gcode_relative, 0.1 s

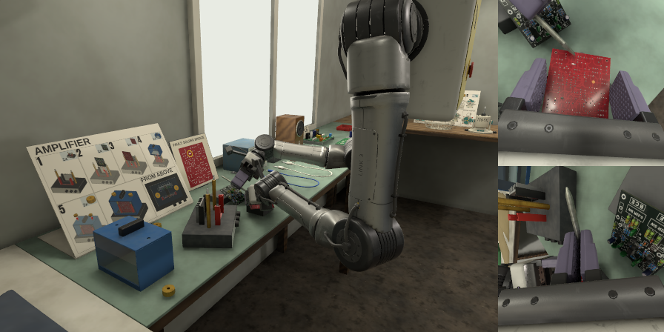R 505 -1 828, 11 82 -56, 54 -52 -66, 5. L 409 6 797, 59 -62 -53, -72 -69 0, 75. Base. Camera -113 850 1209, 53 -79 -29, -83 -56 0

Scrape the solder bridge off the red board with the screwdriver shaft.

T1 G91 G1 X0.7 Y0.6 Z2.7 A0.0 B0.0 C0.0 S0.3
T2 G91 G1 X0.0 Y0.0 Z0.0 A0.0 B0.0 C0.0 S65.0
